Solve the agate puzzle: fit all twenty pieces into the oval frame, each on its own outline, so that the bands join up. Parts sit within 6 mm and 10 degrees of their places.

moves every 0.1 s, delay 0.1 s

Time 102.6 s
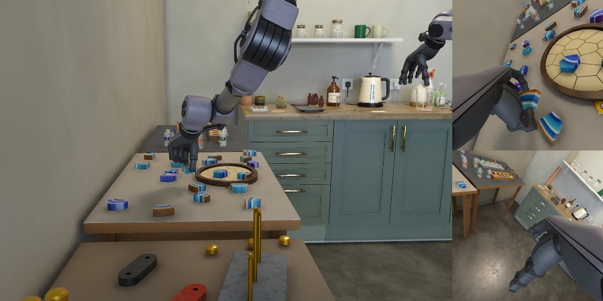C512 R663520640500600500468500595096t515488623i526605624m505606625r484606622l460602603e720477552 L472583566500600500532500405019t515477608i523430609m505456563r488458556l472460551e519493487

L520499507500539499500
L520499507500540499500
L519499508501540499500
L519499507500539499500
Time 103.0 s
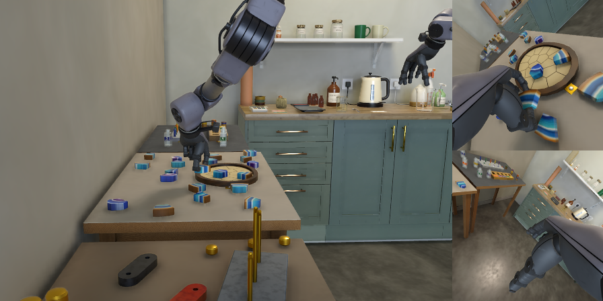C512 R663520640500600500468500595096t515488623i526605624m505606625r484606622l460602603e720477552 L480583569499600500480499402019t515477608i523430609m505456563r488458556l472460551e513491489

L519499507500539499500
L520500507500540498500
L520500507499540499500
L520500507499541499500
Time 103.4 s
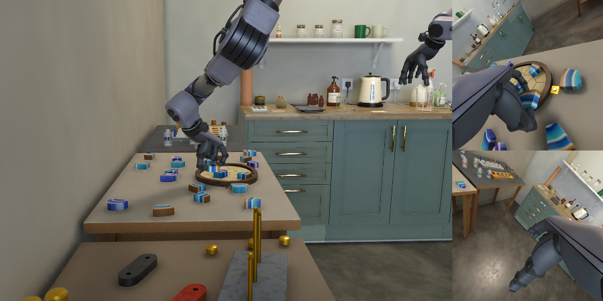C512 R663520640500600500468500595096t515488623i526605624m505606625r484606622l460602603e720477552 L488583572499600501429500430019t515477608i523430609m505456563r488458556l472460551e510493499

L520500507499540499500
L520500507499540499500
L520500507499539500500
L520500507499539500500
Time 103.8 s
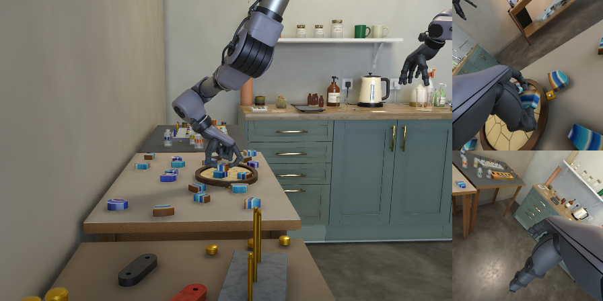C512 R663520640500600500468500595096t515488623i526605624m505606625r484606622l460602603e720477551 L497583575500600501401500483019t515477608i523430609m505456563r488458556l472460551e514498515

L520501507499539500500
L519503506499537500500
L518505506499534500500
L513507505498526500500
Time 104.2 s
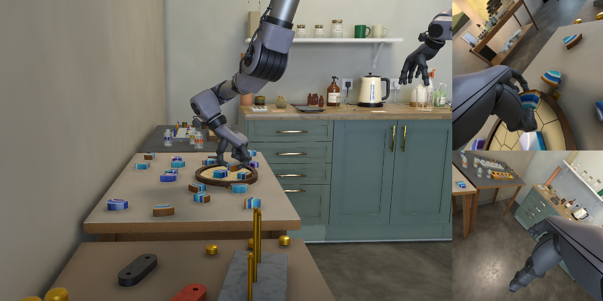C512 R663520640500600500468500595096t515488623i526605624m505606625r484606622l460602603e720477551 L505584577500600501408500539019t515477608i523430609m505456563r488458556l472460551e525502530

L510509504499519500500
L505506502499510501500
hold
L500500501
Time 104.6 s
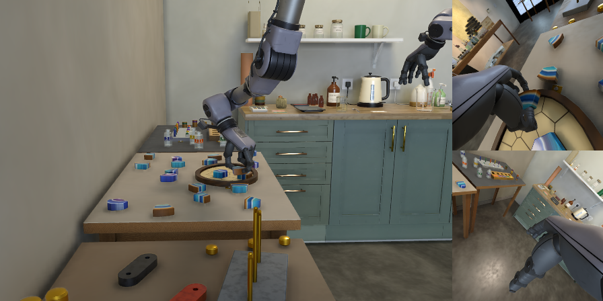C512 R663520640500600500468500595096t515488623i526605624m505606625r484606622l460602603e720477552 L509587578500600500420500560019t515477608i523430609m505456563r488458556l472460551e531503539

hold
hold
L500501500500499500500
L499502501
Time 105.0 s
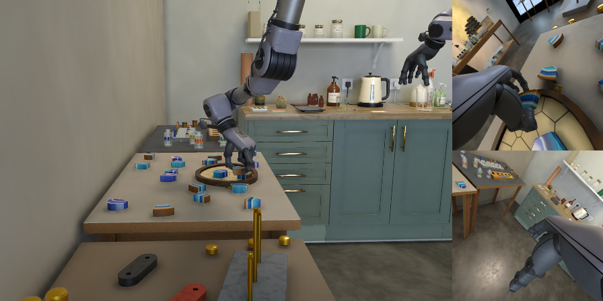C512 R663520640500600500468500595096t515488623i526605624m505606625r484606622l460602603e720477552 L509587579500600500420500559019t515477608i523430609m505456563r488458556l472460551e532502539

L499504501500499500500
L500505500
L500505499
L500505500
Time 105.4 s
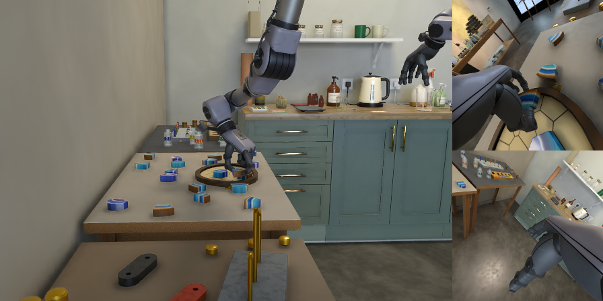C512 R663520640500600500468500595096t515488623i526605624m505606625r484606622l460602603e720477552 L509589579500600500419500558019t515477608i523430609m505456563r488458556l472460551e531502541

L500505501
L500505500
L500505500
L500505500
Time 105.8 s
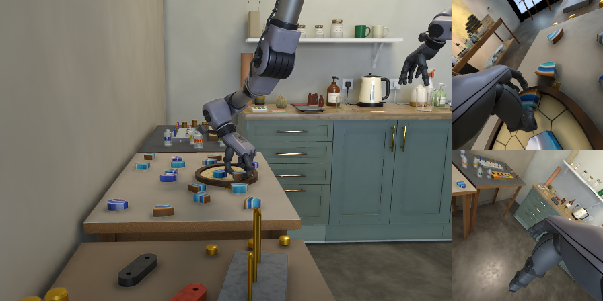C512 R663520640500600500468500595096t515488623i526605624m505606625r484606622l460602603e720477552 L509591579500600500419500558019t515477608i523430609m505456563r488458556l472460551e531502543

hold
L500501500
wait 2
L500500500t501493498i499507498m500499500r500499500
L500501500t501497499i500503499
Lt500501500i500499500m500501500r500501500
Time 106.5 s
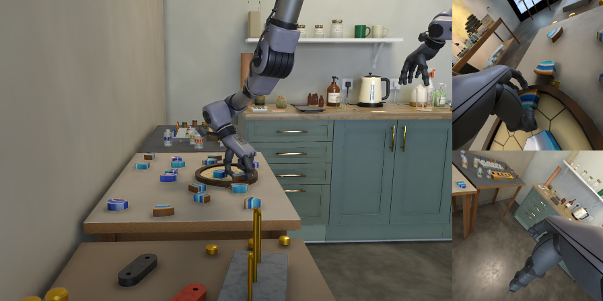C512 R663520640500600500468500595096t515488623i526605624m505606625r484606622l460602603e720477552 L509593579500600500419500558019t515477608i523430609m505456563r488458556l472460551e531501544

Lm500501500r500501500
Lt500501500i500499500
Lt500501500i500499500
Lt500502500i500497501
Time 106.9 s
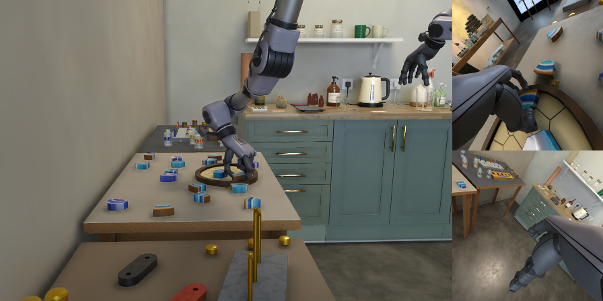C512 R663520640500600500468500595096t515488623i526605624m505606625r484606622l460602603e720477552 L508593579500600500419500558021t515479609i523429609m505456563r488458556l472460551e531501544

L500498500t500503500i500496501
L500494500t500503500i500495501
L500491498t500501500i500498500m500500502r500500502l500501502
L496488492500499500500t500503500i500497500m500500506r500501505l500501504
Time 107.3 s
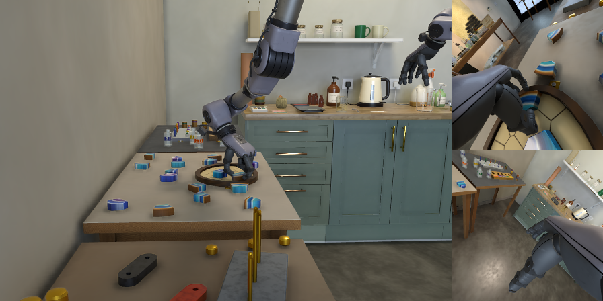C512 R663520640500600500468500595096t515488623i526605624m505606625r484606622l460602603e720477552 L509591579500600500419500558026t515482609i523425610m505456563r488458556l472460551e531502542

L490486484500498500500m500500508r500502506l501502505
L483488472500496500500m500501507r500502506l500501505
L478491462500495500500t501501500i500499500m500500505r500501505l500501504
L476495457500495499500m500500503l500500503
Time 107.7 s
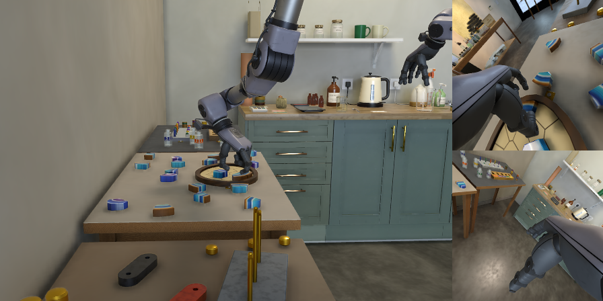C512 R663520640500600500468500595096t515488623i526605624m505606625r484606622l460602603e720477552 L505586572499600500417500556029t515485609i524423610m505457570r489460562l473462556e528503532

L475498456500495499500m500499502r500500502
L474500456500494500500l500500501
L474501456500494500500m500500501
L476502458500495500500
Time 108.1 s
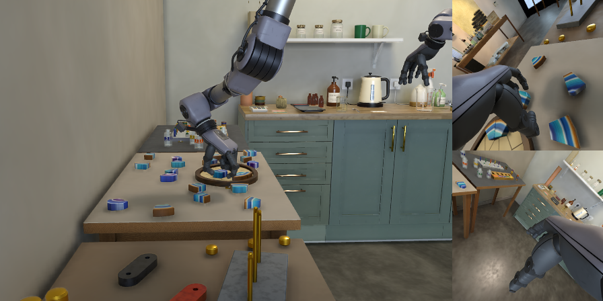C512 R663520640500600500468500595096t515488623i526605624m505606625r484606622l460602603e720477552 L493585550500600500412500548030t516485609i524423610m505456574r489460565l473462559e516498509

L478503463500496500500
L484504472500497500500
L490504483500497500500
L495503492
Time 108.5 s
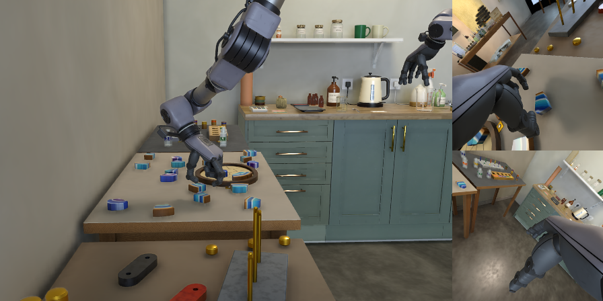C512 R663520640500600500468500595096t515488623i526605624m505606625r484606622l460602603e720477552 L485586536500600500409500542030t516485609i524423610m505457574r489460566l473462559e510494502

hold
hold
hold
hold
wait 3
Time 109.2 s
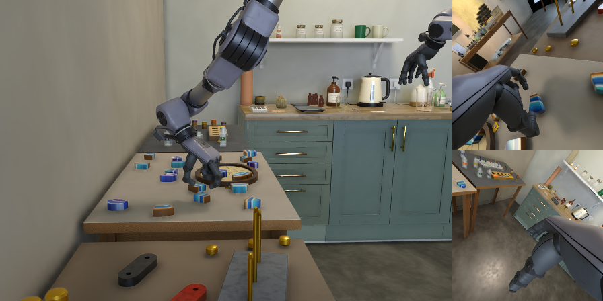C512 R663520640500600500468500595096t515488623i526605624m505606625r484606622l460602603e720477552 L484587534500600500409500541030t516485609i524423610m505457574r489460566l473462559e510494502

L501506500
L501511500
L501514501
L500514500
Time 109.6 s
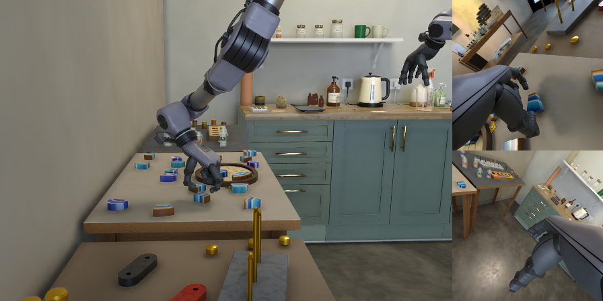C512 R663520640500600500468500595096t515488623i526605624m505606625r484606622l460602603e720477552 L484590534500600500409500541030t516485609i524423610m505457574r489460566l473462559e511495504

L500512500
L500508500t500498500i500502500
L499504500t500495500i500505500
L500502500
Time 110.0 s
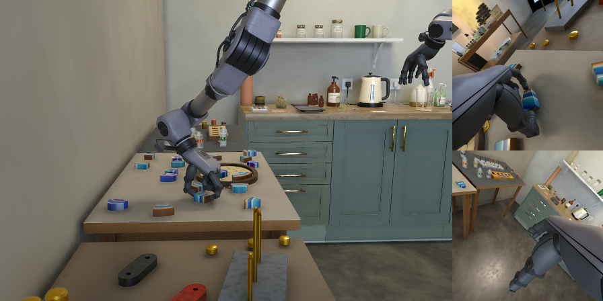C512 R663520640500600500468500595096t515488623i526605624m505606625r484606622l460602603e720477552 L484595534500600500409500541027t516483609i524425610m505457574r489460566l473462559e512497510

Lt500496500i500505500
Lt500499500i500501500
Lt500496499i500503499m500500499l500500499
Lt500493498i499506497m500500497r500500497l500500497
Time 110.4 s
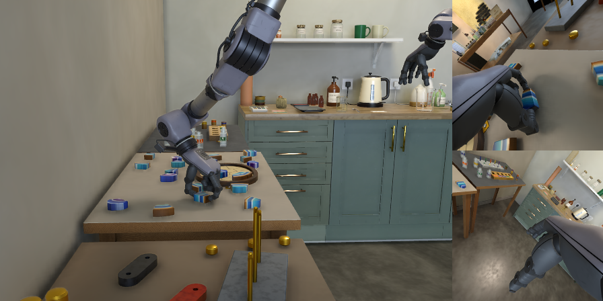C512 R663520640500600500468500595096t515488623i526605624m505606625r484606622l460602603e720477552 L484595534500600500409500541024t516481609i523427610m505457574r489460566l473462559e512497510

Lt501491498i500508497
L500498500m500500497r500500497
L500493500t501492498i499509497m500500497r500500497l500500498
L500487501m500500497l500500498
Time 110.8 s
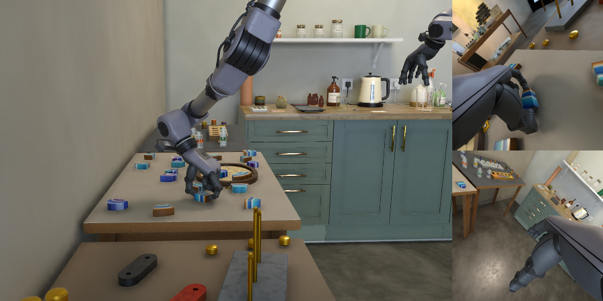C512 R663520640500600500468500595096t515488623i526605624m505606625r484606622l460602603e720477552 L484594535500600500409500541022t515480608i523427609m505457571r489460562l473462556e512497510

L504481507500497500500m500500497r500500497l500500498
L509478517500495500500m500500497r500499497l500499498
L516480530501492499500
L522485540501488499500m500500497r500499498l500499498
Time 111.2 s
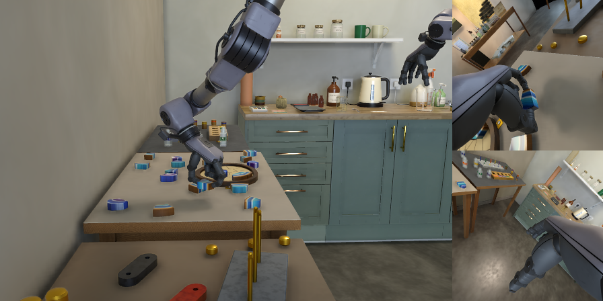C512 R663520640500600500468500595096t515488623i526605624m505606625r484606622l460602603e720477552 L487586540500600500407500537023t515480608i523428609m505457567r489460559l473462554e511495503

L525492546500487500500
L527498550500486500500t502491498m500499497r500499498l500499498
L527500550500486499500
L526500548500486499500
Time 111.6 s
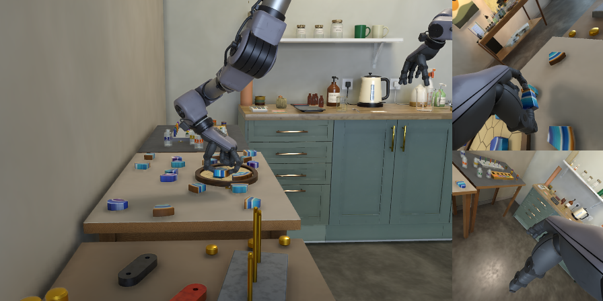C512 R663520640500600500468500595096t515488623i526605624m505606625r484606622l460602603e720477552 L498583560500600500401500517023t515480608i523428609m505456564r488459557l472461552e516498510

L526500549500486500500m500499499r500498499l500499499
L526500548500487500500
L525500545501487500500
L521501539501489500500
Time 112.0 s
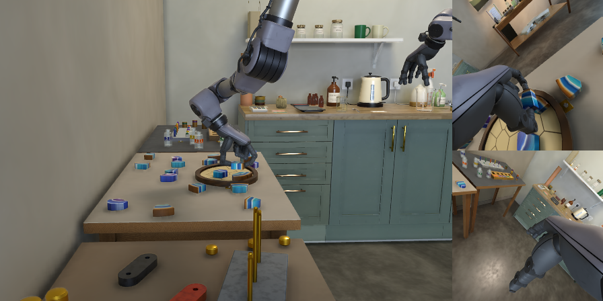C512 R663520640500600500468500595096t515488623i526605624m505606625r484606622l460602603e720477551 L509583582500600500400500496023t515480608i523428609m505455562r488457555l472460551e523502523

L516502530500492500500
L510504520500495500500
L505508509501497501500
L502510502
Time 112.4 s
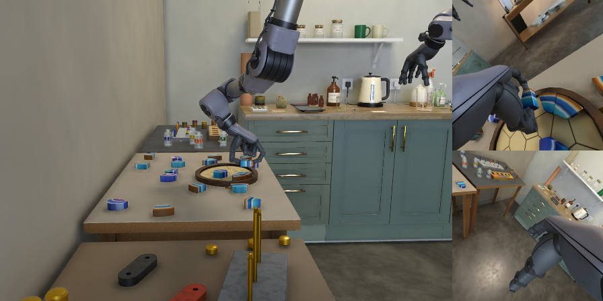C512 R663520640500600500468500595096t515488623i526605624m505606625r484606622l460602603e720477552 L515585594500600500401500485023t515480608i523428609m505455562r488457555l472460551e529503532

L500506499500500500500
hold
hold
hold
hold
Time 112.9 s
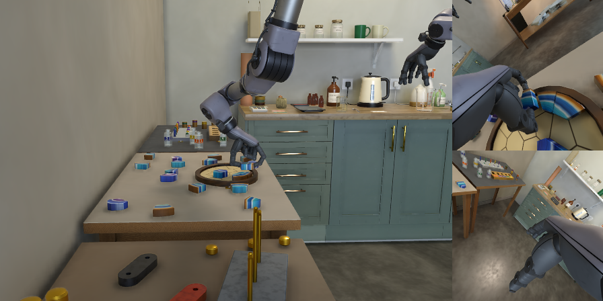C512 R663520640500600500468500595096t515488623i526605624m505606625r484606622l460602603e720477552 L515587593500600500401500485023t515480608i523428609m505455562r488457555l472460551e529503534

L499502500
L499503500
L499504500
L499505500
L500505500
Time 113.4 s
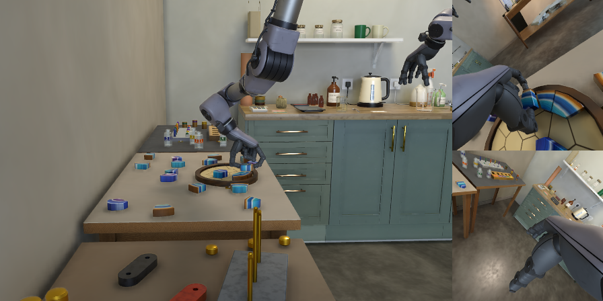C512 R663520640500600500468500595096t515488623i526605624m505606625r484606622l460602603e720477552 L515588593500600500401500485023t515480608i523428609m505455562r488457555l472460551e529503535

L500505501
L500505500
L500505500
L500505500
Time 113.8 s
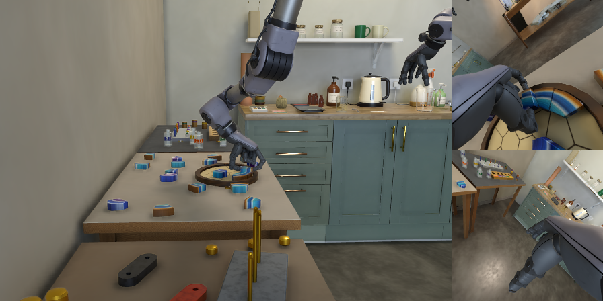C512 R663520640500600500468500595096t515488623i526605624m505606625r484606622l460602603e720477552 L515591594500600500401500485023t515480608i523428609m505455562r488457555l472460551e529502537

L500505500
hold
hold
hold
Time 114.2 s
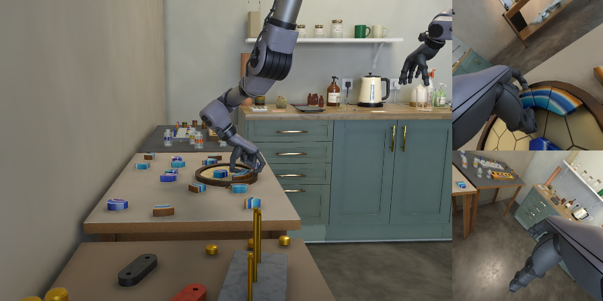C512 R663520640500600500468500595096t515488623i526605624m505606625r484606622l460602603e720477552 L515593593500600500401500485023t515480608i523428609m505455562r488457555l472460551e529502538

L500501500t502493498i499506498
Lt501498500i500502500
Lt500501500i500499500
hold
Lt500501500i500499500
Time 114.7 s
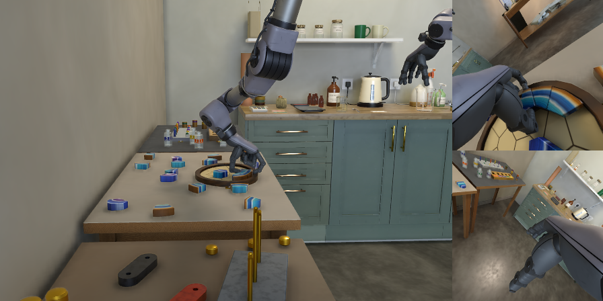C512 R663520640500600500468500595096t515488623i526605624m505606625r484606622l460602603e720477552 L515593593500600500401500485025t515481609i523427609m505455562r488457555l472460551e528502538

Li500498501
L500500500t500503500i501496501
L500498500t500504500i501495501
L501495500t500503499i501495500
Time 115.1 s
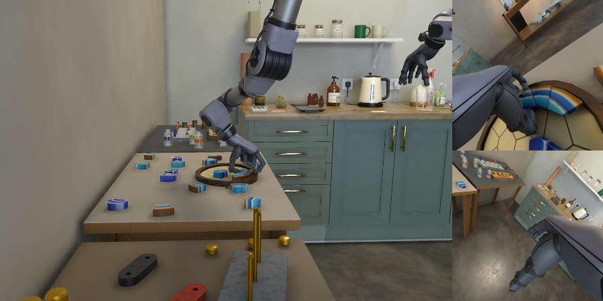C512 R663520640500600500468500595096t515488623i526605624m505606625r484606622l460602603e720477552 L515593593500600500401500485027t515483609i523426609m505455562r488457555l472460551e528502538

L500492498t500500499i500499500m500501503r500501503l500501502
L498488489t500501502i500499502m500501506r500503506l501502505
L495486476r500503506l501503506
L493488459m500500506r500502507l500502505
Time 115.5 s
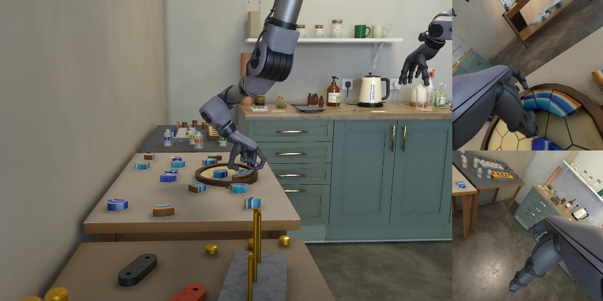C512 R663520640500600500468500595096t515488623i526605624m505606625r484606622l460602603e720477552 L514588590500600500401500485031t515485609i524422611m505456566r488459559l473461554e528503529

L490492447500501500500m500500506l500500504
L490497443500502499500r500500504
L490501447500502499500m500500503l500500502
L492504459
